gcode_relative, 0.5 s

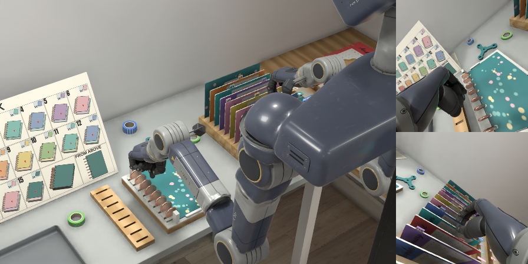R 532 -248 983, 19 0 -98, 98 0 19, 4, tips 15 37 125, 24 56 125, 6 56 125, -10 40 66, -21 39 60. L 537 177 907, 0 0 -100, -100 1 0, 0, tips 21 -44 80, 17 -48 124, 6 -44 75, -10 -40 66, -22 -38 60. Base. Camera -526 851 2049, 62 -48 -62, -59 -81 3

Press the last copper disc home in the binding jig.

T2 G91 G1 X-11.9 Y-0.8 Z-27.9 A0.0 B-0.2 C0.0 S0.0
